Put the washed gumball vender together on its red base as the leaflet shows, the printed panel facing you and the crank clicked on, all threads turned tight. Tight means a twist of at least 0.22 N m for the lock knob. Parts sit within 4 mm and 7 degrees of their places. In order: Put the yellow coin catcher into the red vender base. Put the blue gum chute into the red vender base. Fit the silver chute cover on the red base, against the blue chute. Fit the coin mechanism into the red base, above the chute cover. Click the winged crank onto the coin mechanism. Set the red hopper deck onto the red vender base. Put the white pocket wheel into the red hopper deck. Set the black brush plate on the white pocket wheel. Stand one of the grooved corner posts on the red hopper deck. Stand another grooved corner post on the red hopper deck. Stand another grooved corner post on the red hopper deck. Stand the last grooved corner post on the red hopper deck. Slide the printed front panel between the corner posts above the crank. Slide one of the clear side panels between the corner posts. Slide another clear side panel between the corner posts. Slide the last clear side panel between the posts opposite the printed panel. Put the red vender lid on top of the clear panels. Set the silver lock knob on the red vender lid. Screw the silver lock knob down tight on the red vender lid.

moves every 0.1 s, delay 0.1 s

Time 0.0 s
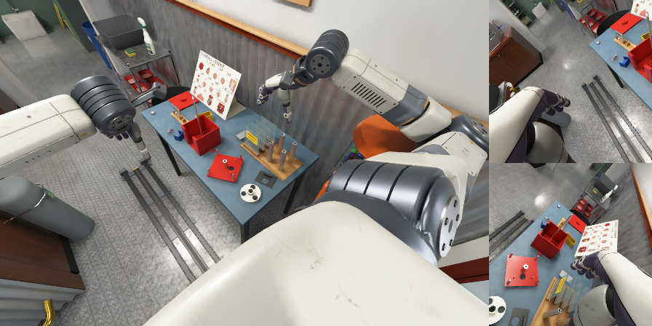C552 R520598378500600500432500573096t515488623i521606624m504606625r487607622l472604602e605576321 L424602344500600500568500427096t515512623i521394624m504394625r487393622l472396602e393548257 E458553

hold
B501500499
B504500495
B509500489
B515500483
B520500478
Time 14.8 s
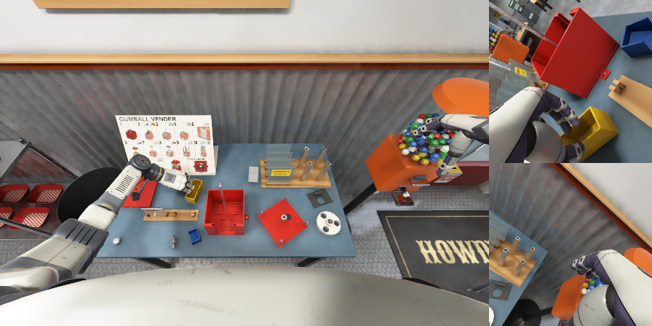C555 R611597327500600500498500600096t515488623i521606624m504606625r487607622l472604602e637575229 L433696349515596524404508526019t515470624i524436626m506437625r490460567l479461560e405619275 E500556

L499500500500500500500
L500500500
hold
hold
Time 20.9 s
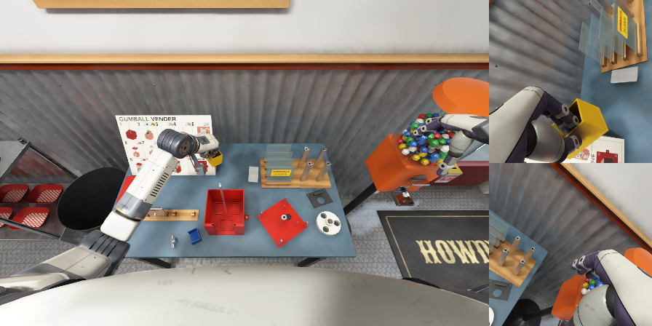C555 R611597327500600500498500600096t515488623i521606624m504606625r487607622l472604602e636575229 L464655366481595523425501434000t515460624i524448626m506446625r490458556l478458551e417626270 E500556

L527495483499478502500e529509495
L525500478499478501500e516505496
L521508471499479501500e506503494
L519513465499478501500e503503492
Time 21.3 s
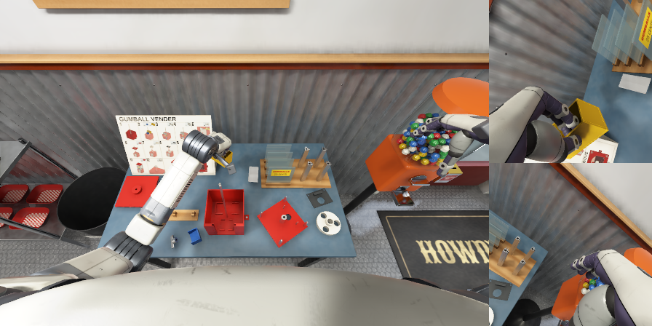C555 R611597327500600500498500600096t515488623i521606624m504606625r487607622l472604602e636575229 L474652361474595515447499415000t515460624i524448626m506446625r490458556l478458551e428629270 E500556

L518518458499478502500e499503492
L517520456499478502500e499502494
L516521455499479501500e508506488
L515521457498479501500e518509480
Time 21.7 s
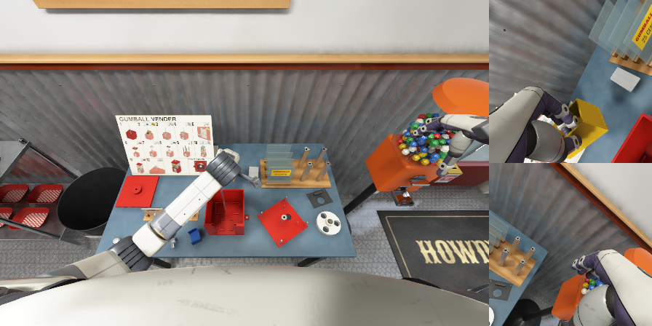C555 R611597327500600500498500600096t515488623i521606624m504606625r487607622l472604602e637575229 L481657348469595508470498405000t515460624i524448626m506446625r490458556l478458551e429631267 E500556

L512521464498483501500
L509519476499488501500
L505518487
L501515495
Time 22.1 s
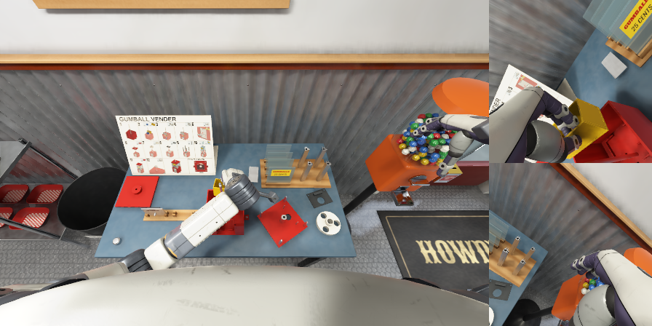C555 R611597327500600500498500600096t515488623i521606624m504606625r487607622l472604602e636575229 L486666332468595498496496400000t515460624i524448626m506446625r490458556l478458551e435634260 E500556

hold
hold
L501500500
L501500500
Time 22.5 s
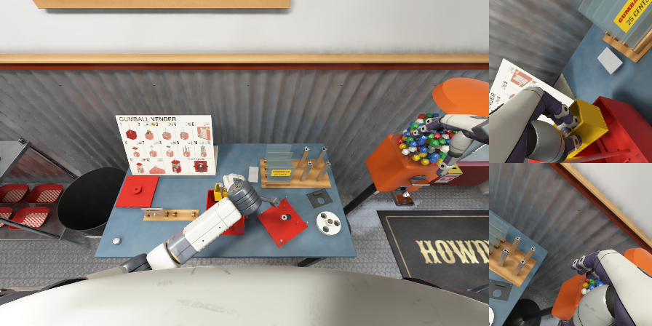C555 R611597327500600500498500600096t515488623i521606624m504606625r487607622l472604602e637575229 L487670330467594497498496400000t515460624i524448626m506446625r490458556l478458551e436634258 E500556

hold
hold
L498507500501498501500
L497516500502496503500
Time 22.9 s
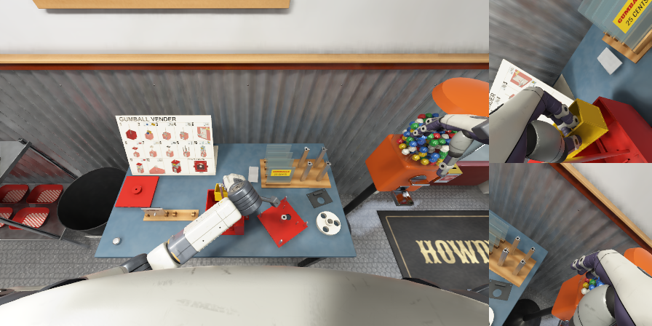C555 R611597327500600500498500600096t515488623i521606624m504606625r487607622l472604602e636575229 L487670330467594497498496400000t515460624i524448626m506446625r490458556l478458551e436634258 E500556

L497528499503496503500
L497534498502497502500
L497539497501498501500
L497538497
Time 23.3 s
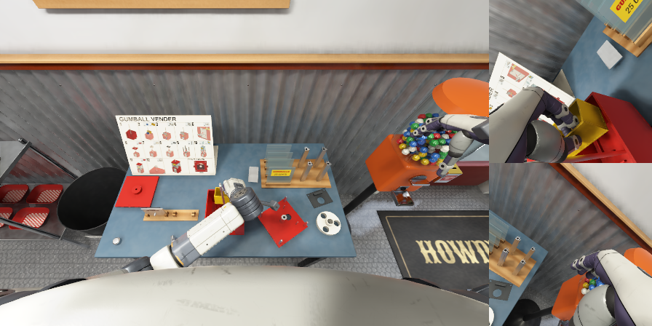C555 R611597327500600500498500600096t515488623i521606624m504606625r487607622l472604602e636575229 L486679330465593498503499400000t515460624i524448626m506446625r490458556l478458551e437635256 E500556

L497535498e499500499
L496531500
L496526501
L497521502
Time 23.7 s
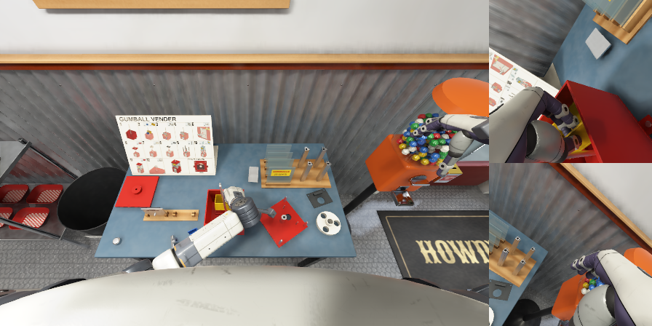C555 R611597327500600500498500600096t515488623i521606624m504606625r487607622l472604602e636575229 L485692330464593498504499400000t515460624i524448626m506446625r490458556l478458551e437635255 E500556

L498515501
L499510501
L500507501
L500507501501500500500
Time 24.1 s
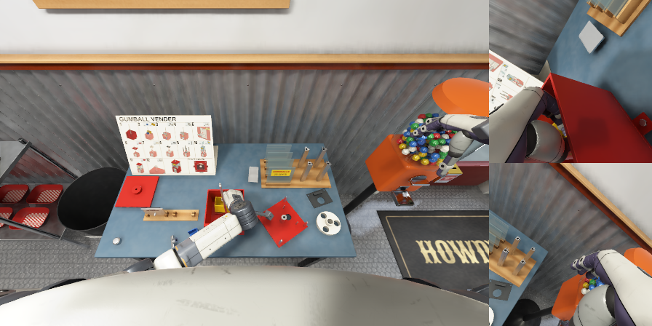C555 R611597327500600500498500600096t515488623i521606624m504606625r487607622l472604602e636575229 L484699330464593498504499400000t515460624i524448626m506446625r490458556l478458551e438635255 E500556

L501505501502500498500
L502502501504500497500
L501501501
L500501501
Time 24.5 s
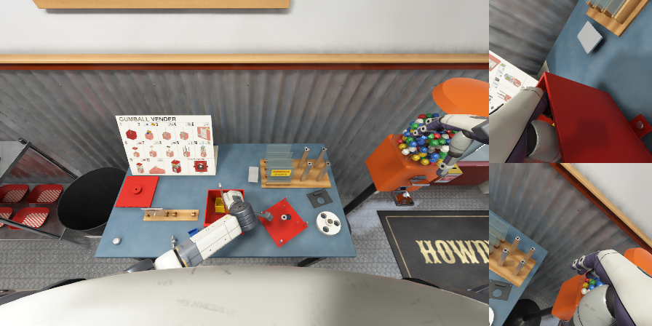C555 R611597327500600500498500600096t515488623i521606624m504606625r487607622l472604602e636575229 L484701330465594499504500400000t515460624i524448626m506446625r490458556l478458551e438635255 E500556

L499503501501500500500
L500505500
L500506500500500500500
L500505499
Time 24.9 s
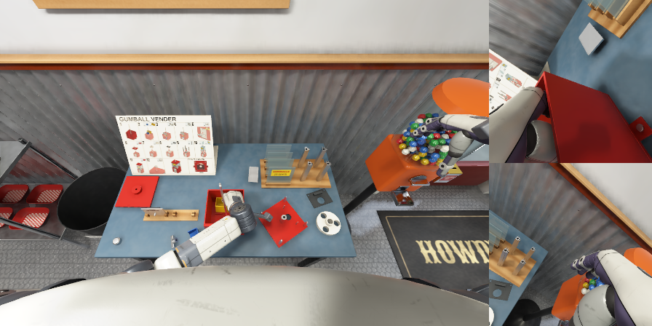C555 R611597327500600500498500600096t515488623i521606624m504606625r487607622l472604602e636575229 L484702331466594502504503400000t515460624i524448626m506446625r490458556l478458551e438635255 E500556

hold
Lt503489496r500499500
hold
hold
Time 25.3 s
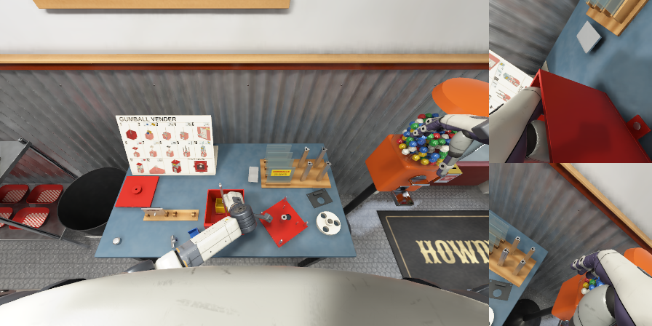C555 R611597327500600500498500600096t515488623i521606624m504606625r487607622l472604602e636575229 L484703331466594501504503400000t515461624i524448626m506446625r490458556l478458551e438635255 E500556

Lt502494498i499503499m500503499
Lt500499500i500499500m500499500r500501500
Lt500502500i500498500m500498500
L500501501499500500500t500504500i500496500m500496500
Lt500504500i500495500m500495500
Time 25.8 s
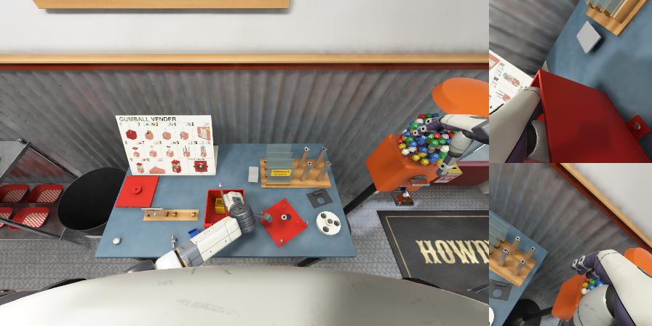C555 R611597327500600500498500600096t515488623i521606624m504606625r487607622l472604602e636575229 L484703331466594501504503400002t515463624i524446626m506445625r490458556l478458551e438635255 E500556

hold
Lt500502500m500498500
Lm500498500
hold
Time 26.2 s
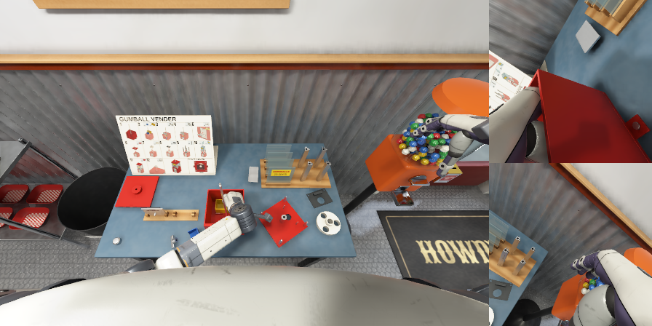C555 R611597327500600500498500600096t515488623i521606624m504606625r487607622l472604602e636575229 L484704331466594500504502400010t515467625i524442626m506442625r490458556l478458551e439635255 E500556

hold
R500500493 L500493500500501500500m500497501
R500500484 L500485500
R500500473 L501475498498501501500t500499500m500496501
R500500467 L502469497497500502500
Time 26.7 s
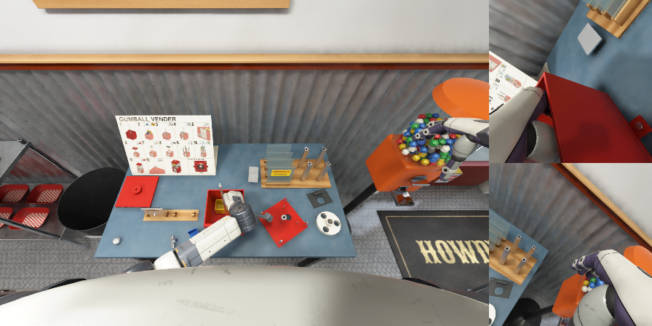C555 R611597323500600500498500600096t515488623i521606624m504606625r487607622l472604602e635577226 L484700330466594501503502400010t515467624i524442626m506442625r490458556l478458551e438635254 E500556

R500500469 L503464498497500502500e498499504
R500501476 L504463500e498499506
R500501487 L503463502i500498500m500501500r500502502l500501501
L503465502m500502500r500501506l501502505
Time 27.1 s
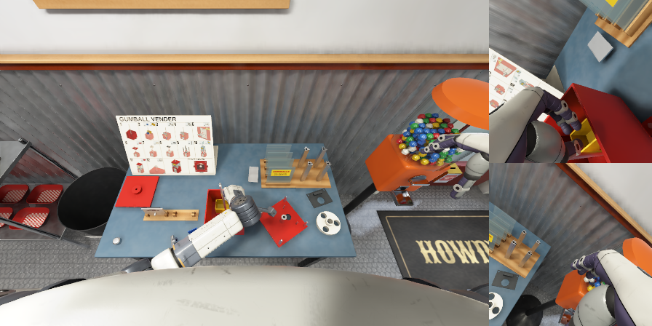C555 R611597313500600501499499600096t515488623i521606624m504606625r487607622l472604602e630586218 L485687330464593498503499400011t515466624i524442626m506438625r490458556l478458551e437635256 E500556

L504471502496499500500i500499500r500500505l500501504
L507478503491497500500r500500504l501501506
L509487504486494500500
L512494504483493500500r500500502l501501504
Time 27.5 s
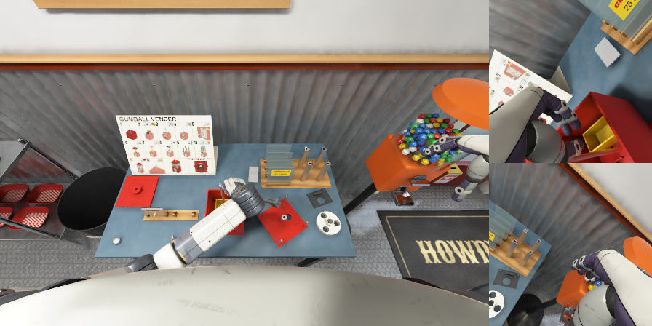C555 R611597312500600500498500600096t515488623i521606624m504606625r487607622l472604602e629587217 L487676331465593491505492400011t515466624i524440626m506440625r490459562l478460557e439634258 E500556

L514499504481493500500r500500502l500500502e527491528
L517500503484494500500r500500502e521489531
L520499501496498500500r500500502e507491526
L523500498509503500500r500500502e499496511
